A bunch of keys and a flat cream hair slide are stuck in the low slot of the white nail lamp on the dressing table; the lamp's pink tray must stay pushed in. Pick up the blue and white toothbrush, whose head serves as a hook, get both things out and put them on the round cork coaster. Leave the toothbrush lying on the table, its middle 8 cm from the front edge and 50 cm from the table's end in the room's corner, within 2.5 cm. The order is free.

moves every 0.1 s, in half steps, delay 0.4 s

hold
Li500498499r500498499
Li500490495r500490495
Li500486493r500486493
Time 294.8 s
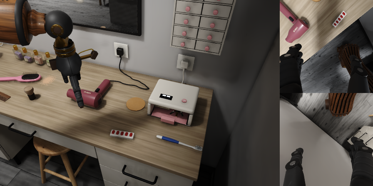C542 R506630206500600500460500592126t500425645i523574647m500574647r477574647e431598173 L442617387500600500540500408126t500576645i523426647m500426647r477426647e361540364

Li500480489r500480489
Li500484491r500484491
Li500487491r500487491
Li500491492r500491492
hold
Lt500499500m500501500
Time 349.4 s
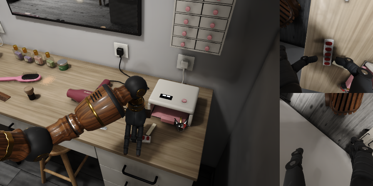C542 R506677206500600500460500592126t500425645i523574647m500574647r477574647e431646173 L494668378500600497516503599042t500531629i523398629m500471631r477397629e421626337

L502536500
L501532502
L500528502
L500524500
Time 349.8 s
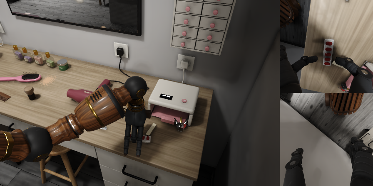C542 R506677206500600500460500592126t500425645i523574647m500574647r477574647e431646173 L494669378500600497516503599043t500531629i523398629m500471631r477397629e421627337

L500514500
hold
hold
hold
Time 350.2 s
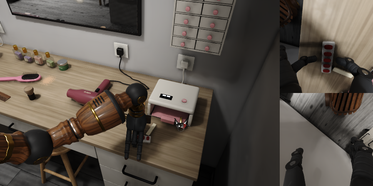C542 R506677206500600500460500592126t500425645i523574647m500574647r477574647e431646173 L494676378500600496516504599046t500533629i523398629m500469631r477397629e421627336

hold
Lt500498500m500505500
Lt500497500
Lt500496500m500505500
Lt500493500m500505500
Lm500505500
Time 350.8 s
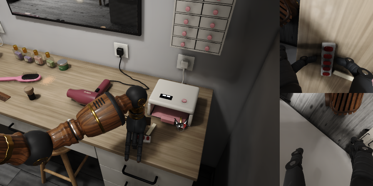C542 R506677206500600500460500592126t500425645i523574647m500574647r477574647e431646173 L494678378500600497516503599046t500533629i523398629m500469631r477397629e421628335

Lm500505500
Lt500497500m500505500
Lt500497500m500505500
Lt500497500m500505500
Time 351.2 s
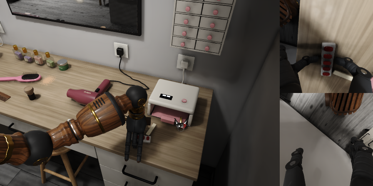C542 R506677206500600500460500592126t500425645i523574647m500574647r477574647e431646173 L494678378500600497516503599037t500529629i523398629m500474631r477397629e421628335

Lt500500499m500502499
Lt500499498i500503503m500505497r500504503
Lt500497497i500506505m500508495r500506505
Lr500506505
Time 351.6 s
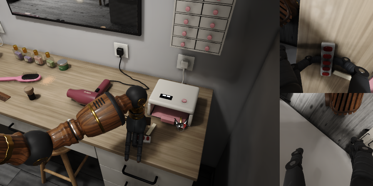C542 R506677206500600500460500592126t500425645i523574647m500574647r477574647e431646173 L494678378500600497516503599027t500525630i523398629m500480632r477397629e421628335

Lt500494498i500506505m500508497r500506505
Li500506505r500506505
Li500507505r500507505
Li500507505r500507504
Lr500507504
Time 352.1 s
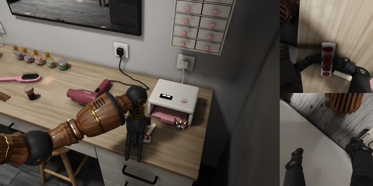C542 R506677206500600500460500592126t500425645i523574647m500574647r477574647e431646173 L494678378500600497516503599026t500525628i523403634m500482630r477403633e421628335

Li500505503r500507504
L498498500
L491492502
L482488506i500503502r500507504
L469490509500502500500i500503502r500507504
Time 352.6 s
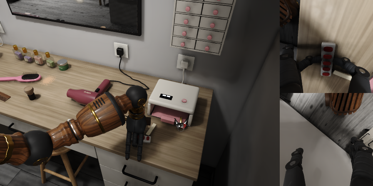C542 R506677206500600500460500592126t500425645i523574647m500574647r477574647e431646173 L494678378500600497516503599025t500524629i523410639m500481630r477409638e421628335

L460494511500504500500r500507504
L456496514500504500500i500501500r500506503
L454500514500504500500
L456502512500504500500
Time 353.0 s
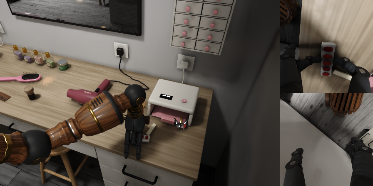C542 R506677206500600500460500592126t500425645i523574647m500574647r477574647e431646173 L492677379500600497516503599025t500524629i523414642m500481630r477414641e419628336

L463504510i500502501
L473510508
L485512505i500504502
L493510503
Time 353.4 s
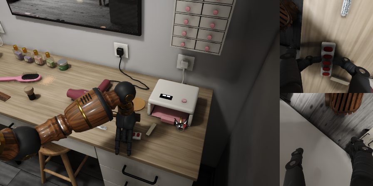C542 R506677206500600500460500592126t500425645i523574647m500574647r477574647e431646173 L483676381500600497519503598025t500524629i523417643m500481630r477421645e410628340

hold
hold
hold
Lt500497499m500504498r500503501
